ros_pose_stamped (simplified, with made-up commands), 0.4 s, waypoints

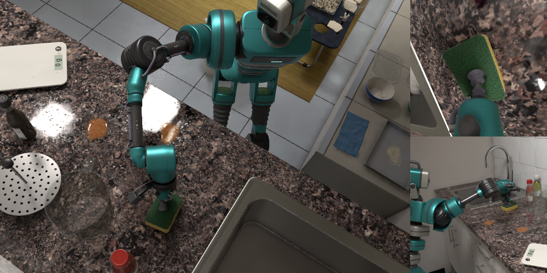R 574 -353 27, 40 -1 -92, -56 -80 -23, 40. Camera 876 -335 1024, -47 10 -88, 5 100 9
pose: {position: {x: 0.5737, y: -0.3530, z: 0.0275}, orientation: {x: -0.928, y: 0.313, z: -0.195, w: 0.060}}
gripper: {position: 0.0400}

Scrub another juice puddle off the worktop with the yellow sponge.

pose: {position: {x: 0.4968, y: -0.3456, z: 0.0249}, orientation: {x: -0.954, y: 0.224, z: -0.196, w: 0.024}}
